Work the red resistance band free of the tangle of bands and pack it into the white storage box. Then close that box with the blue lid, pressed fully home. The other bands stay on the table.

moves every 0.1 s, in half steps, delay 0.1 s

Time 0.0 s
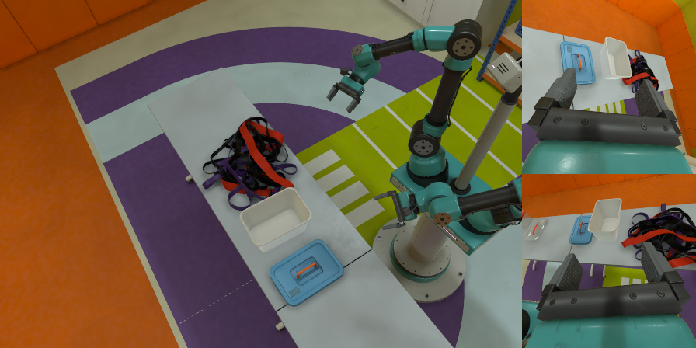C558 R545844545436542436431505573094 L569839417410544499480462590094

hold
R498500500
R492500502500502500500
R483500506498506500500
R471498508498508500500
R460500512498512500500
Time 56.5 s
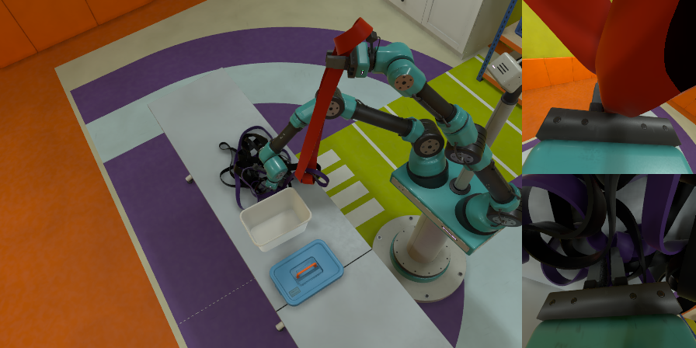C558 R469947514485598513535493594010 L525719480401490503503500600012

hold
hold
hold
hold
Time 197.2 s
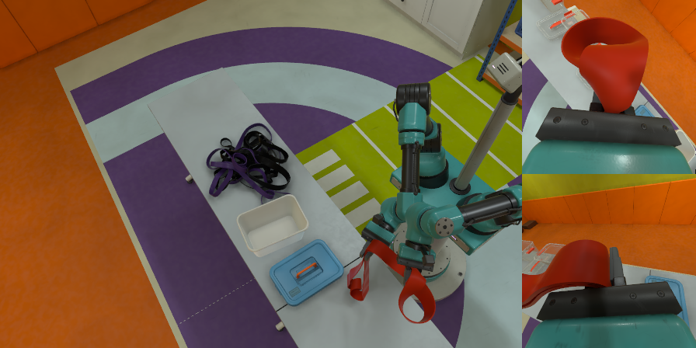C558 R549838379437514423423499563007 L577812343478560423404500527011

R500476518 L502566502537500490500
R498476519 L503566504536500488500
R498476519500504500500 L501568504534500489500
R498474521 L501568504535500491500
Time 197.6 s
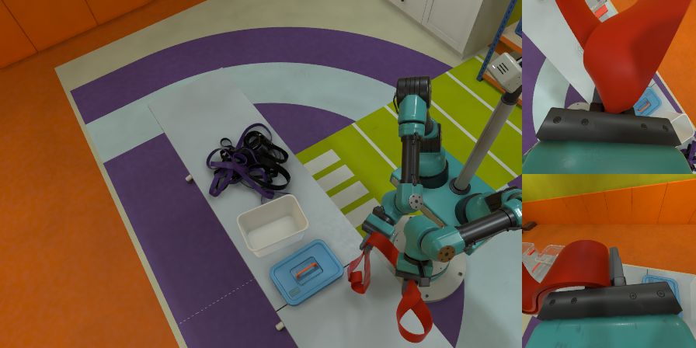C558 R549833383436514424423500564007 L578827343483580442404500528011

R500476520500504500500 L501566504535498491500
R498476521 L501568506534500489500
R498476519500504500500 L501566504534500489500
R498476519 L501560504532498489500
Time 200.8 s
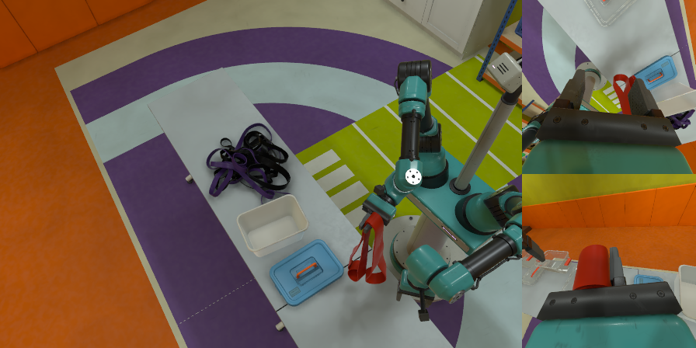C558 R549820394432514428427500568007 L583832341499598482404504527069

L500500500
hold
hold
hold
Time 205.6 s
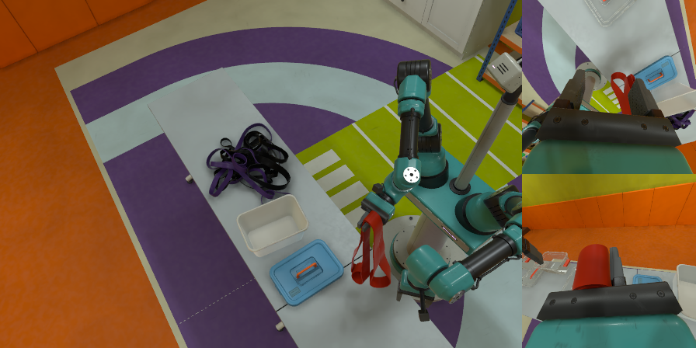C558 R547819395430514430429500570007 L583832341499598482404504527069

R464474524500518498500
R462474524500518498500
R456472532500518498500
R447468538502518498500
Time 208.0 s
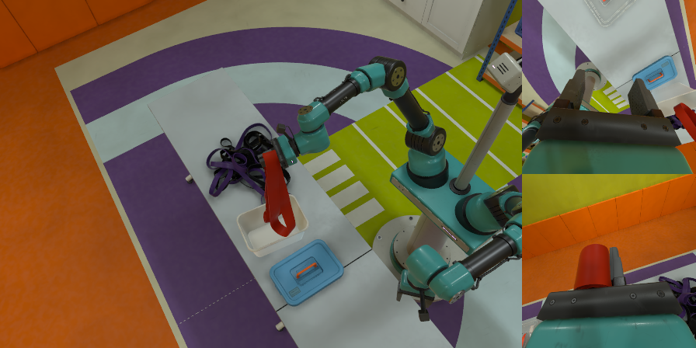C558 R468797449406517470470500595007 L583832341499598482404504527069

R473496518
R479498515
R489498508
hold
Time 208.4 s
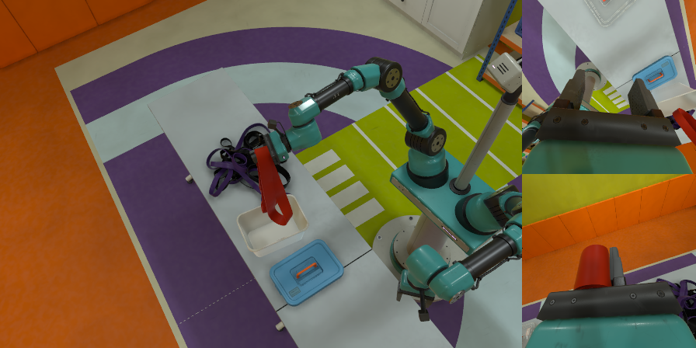C558 R462797453406518470470500595007 L583832341499598482404504527069

hold
hold
R500498500
hold
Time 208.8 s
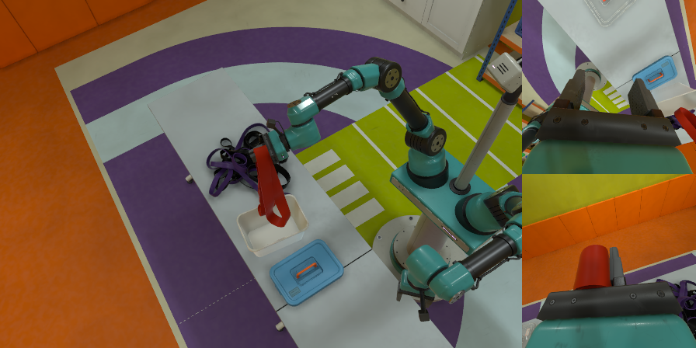C558 R462796454406518470469500595007 L583832341499598482404504527069

hold
hold
hold
hold
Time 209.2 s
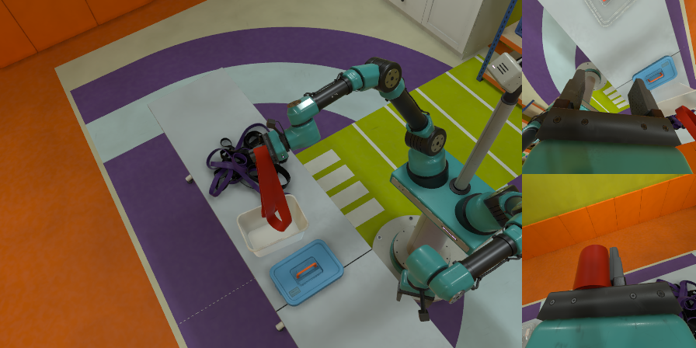C558 R462796453406518470470500595007 L583832341499598482404504527069

hold
hold
hold
hold
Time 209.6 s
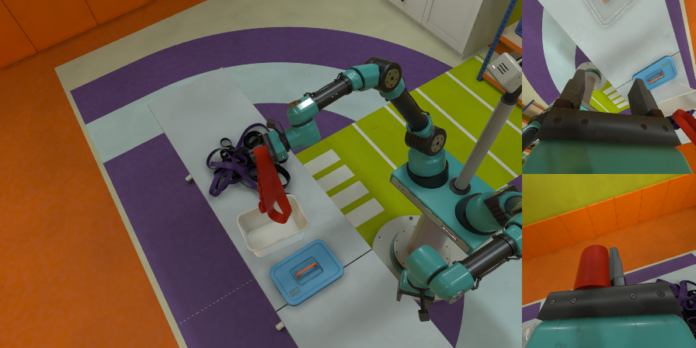C558 R462796454406518470470500595007 L583832341499598482404504527069

hold
hold
hold
hold
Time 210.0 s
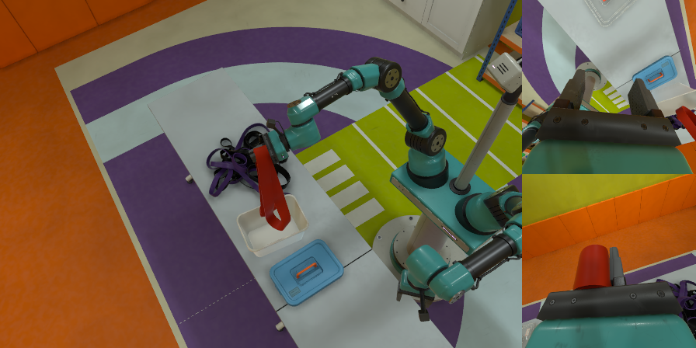C558 R462796454406518470470500595007 L583832341499598482404504527069

hold
hold
hold
hold
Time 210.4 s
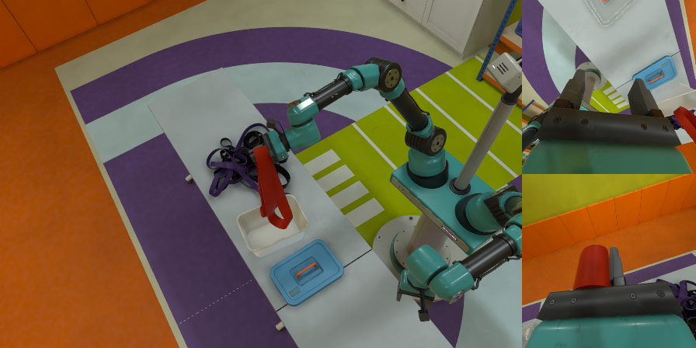C558 R462796453406518470470500595007 L583832341499598482404504527069

hold
hold
hold
hold
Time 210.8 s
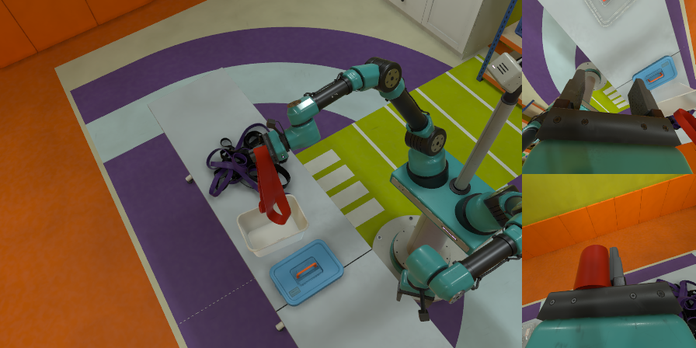C558 R462796454406518470470500595007 L583832341499598482404504527069

hold
hold
hold
hold
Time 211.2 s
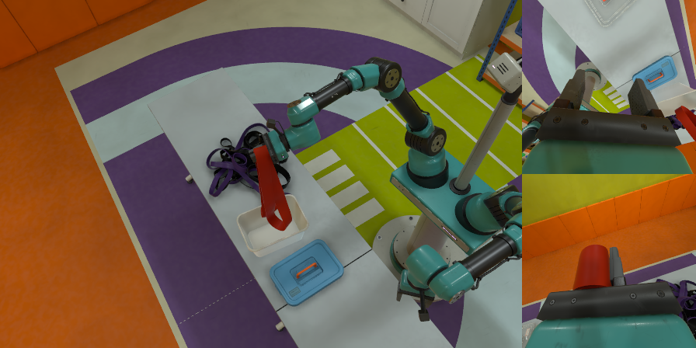C558 R462796453406518470470500595007 L583832341499598482404504527069

hold
hold
hold
hold
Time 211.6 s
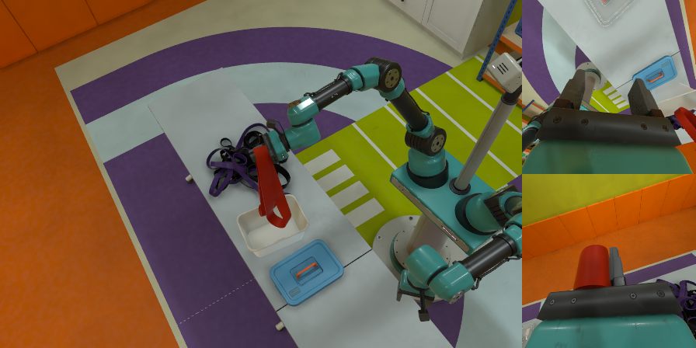C558 R462796454406518470470500595007 L583832341499598482404504527069

hold
hold
hold
hold
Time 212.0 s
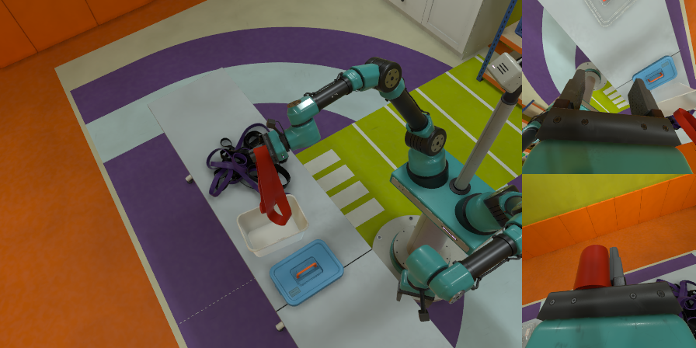C558 R462796454406518470470500595007 L583832341499598482404504527069

hold
hold
hold
hold
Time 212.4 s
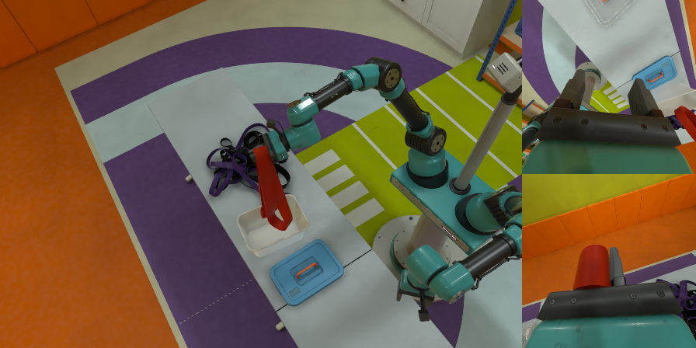C558 R462796453406518470470500595007 L583832341499598482404504527069

hold
hold
hold
hold
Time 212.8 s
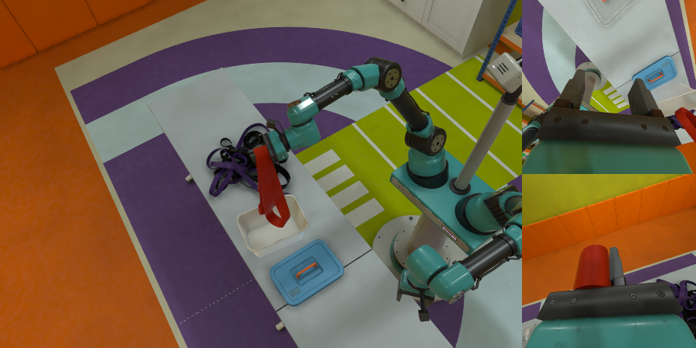C558 R462796454406518470470500595007 L583832341499598482404504527069

hold
hold
hold
hold
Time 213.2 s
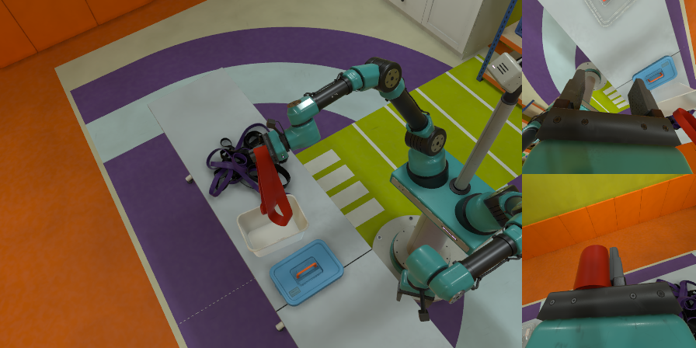C558 R462796454406518470470500595007 L583832341499598482404504527069

hold
hold
hold
hold
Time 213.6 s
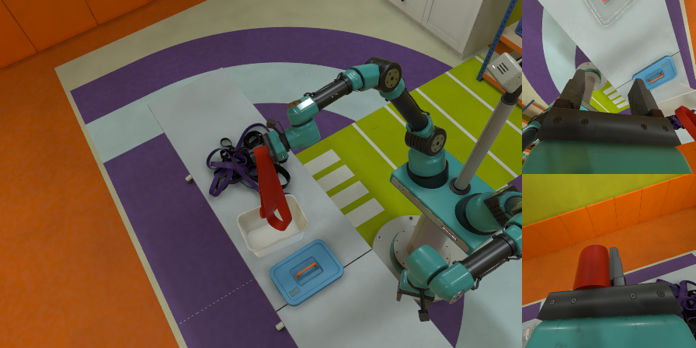C558 R462796453406518470470500595007 L583832341499598482404504527069

hold
hold
hold
hold
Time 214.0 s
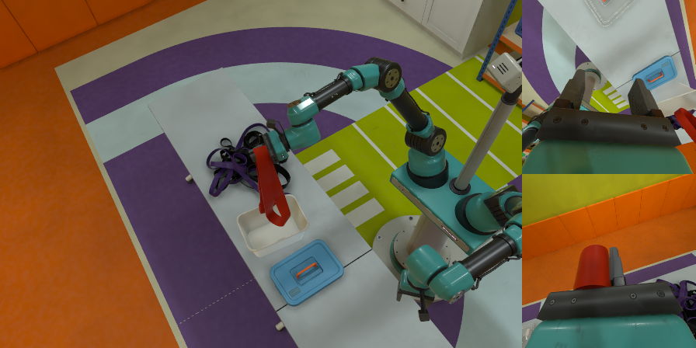C558 R462796454406518470470500595007 L583832341499598482404504527069

hold
hold
hold
hold
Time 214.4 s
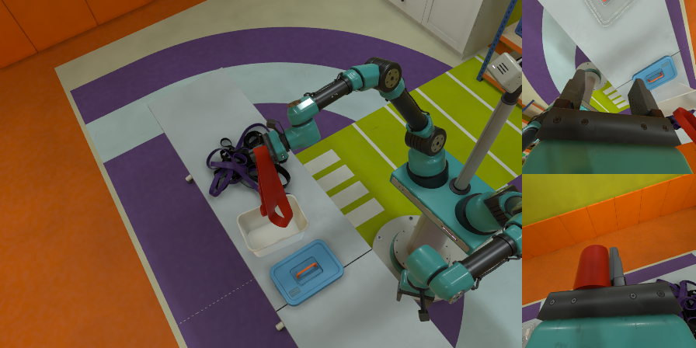C558 R462796453406518470470500595007 L583832341499598482404504527069

hold
hold
hold
hold
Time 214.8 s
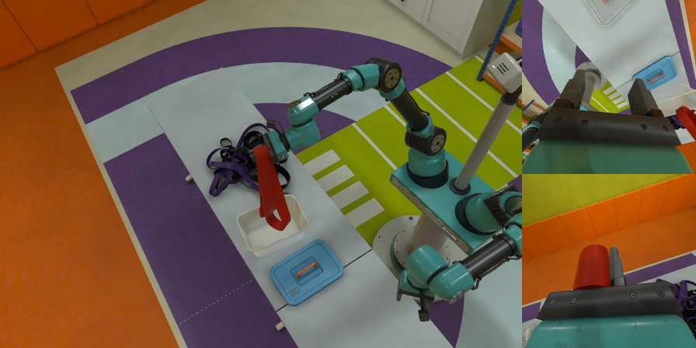C558 R462796453406518470470500595007 L583832341499598482404504527069

hold
hold
hold
R492516500500504498500
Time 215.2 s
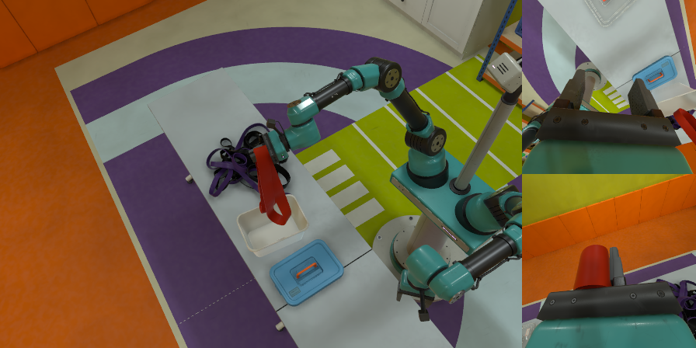C558 R462796454406518470470500595007 L583832341499598482404504527069

R482534502
R480544500501504496500
R484546503501506496500
R492552502501504496500
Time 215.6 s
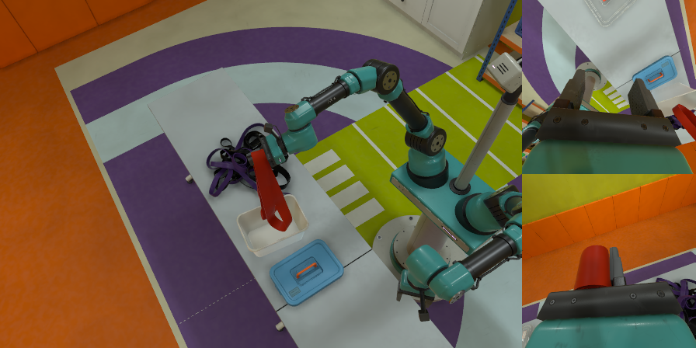C558 R459803454406519472471500596007 L583832341499598482404504527069

R496556501501502494500
R500558500502502491500
R502562500503502487500
R504570499505502483500
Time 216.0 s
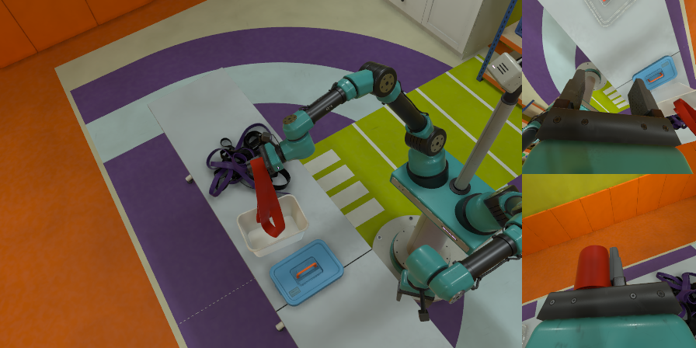C558 R457815454407524473473500596007 L583832341499598482404504527069

R504582499506502480500
R506594501506502478500
R508600498507502474500
R510600498507502474500
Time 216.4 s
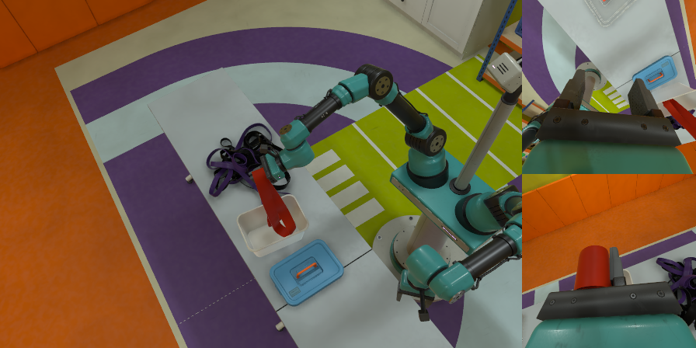C558 R458833454411537475473500596007 L583832341499598482404504527069

R510602498507500474500
R510596498505500476500
R510594498505502476500
R509594496507502476500
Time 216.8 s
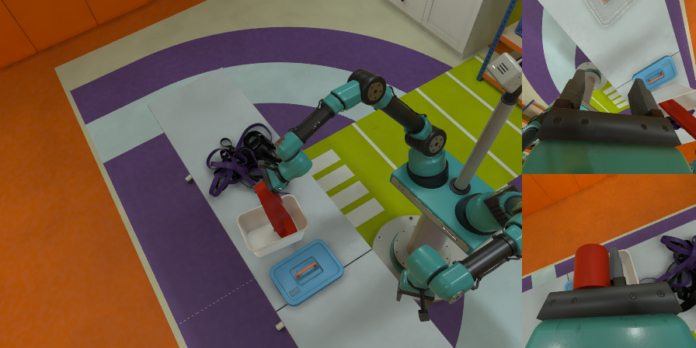C558 R460855453419554477473500596007 L583832341499598482404504527069

R509592496507500476500
R512592498505500476500
R511590496505502476500
R509588494507500476500
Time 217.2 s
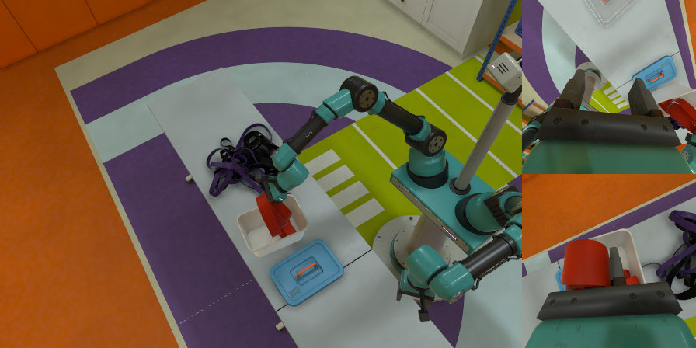C558 R463876452430569480473500596007 L583832341499598482404504527069

R507586496506500478500
R509584496505502476500
R509580494507500474500
R507578494507500474500
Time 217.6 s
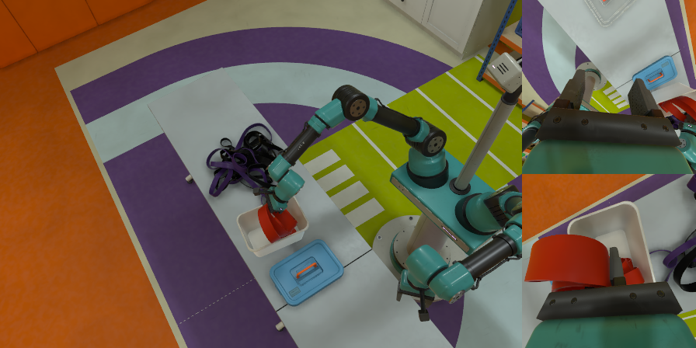C558 R465895451443581484474501596007 L583832341499598482404504527069

R509576494507500476500
R509576494506500478500
R505572497506500480500
R502562500504500489500
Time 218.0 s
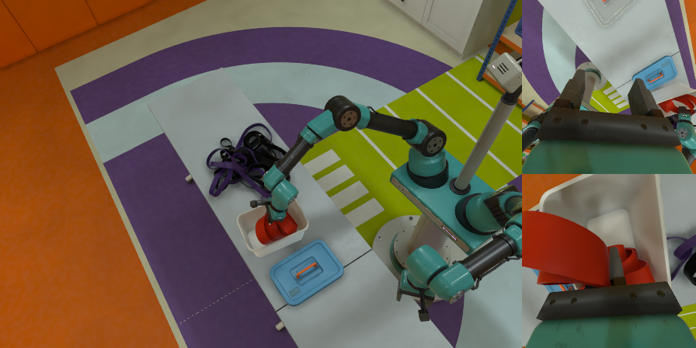C558 R467912450459591488473500596007 L583832341499598482404504527069

R504558497
R502554498500502498500
R500554500
R500548500
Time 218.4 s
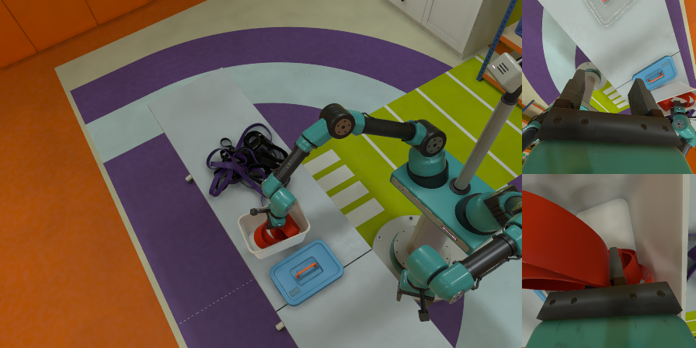C558 R467925449465593490473500596007 L583832341499598482404504527069

R500540500
R500524500500500502500
R500508500500500502540
R500502500500500500540
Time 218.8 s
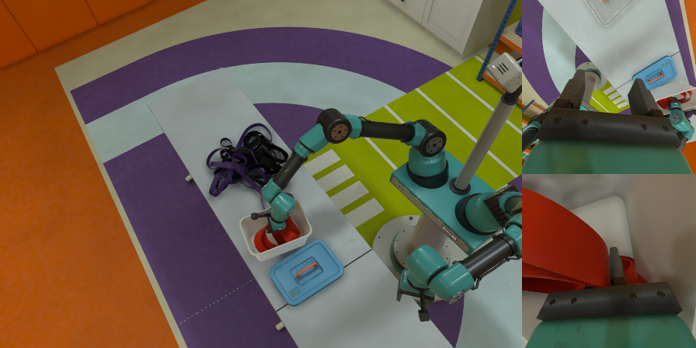C558 R467934450465593490473500596007 L583832341499598482404504527069

R500502500500500500540
R500500500500500502540
R500500500500500502540
R500500500500500500540
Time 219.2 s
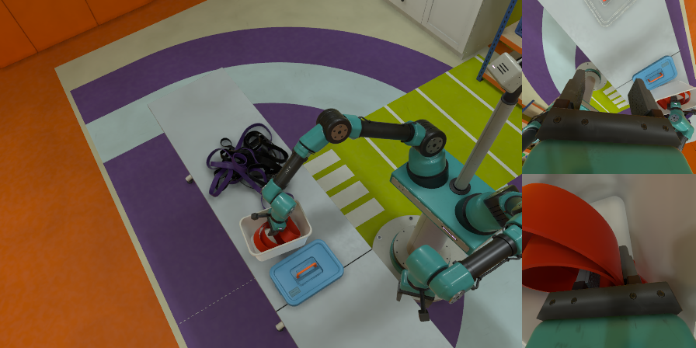C558 R467934450464593490473500596037 L583832341499598482404504527069

R500500500500500500532
hold
hold
hold
